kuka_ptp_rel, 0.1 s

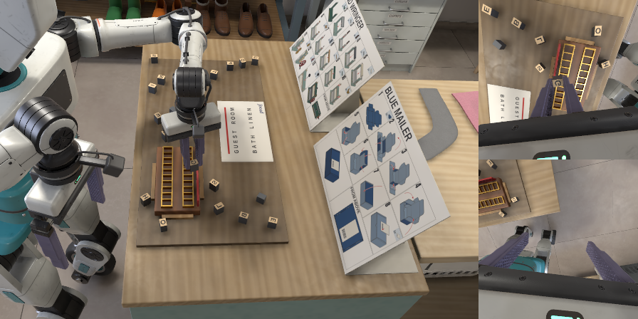R joints 142 50 -102 112 -49 103 -116, 329 -212 1177, 0 0 -100, 0 -100 0, 128. L joints 89 36 -76 109 91 -102 21, 426 134 1001, 5 1 -100, -79 -61 -4, 21. Torso joints 366. Base. Camera 639 -565 1893, -9 64 -76, 96 25 10

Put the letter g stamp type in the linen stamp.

R: PTP_REL {A1 0.02, A2 -0.05, A3 0.02, A4 -0.02, A5 0.03, A6 0.01, A7 0.03}
L: PTP_REL {A1 0.05, A2 -3.48, A3 -0.82, A4 -2.21, A5 -0.67, A6 0.58, A7 -4.19}
L: GRIP(17.2)
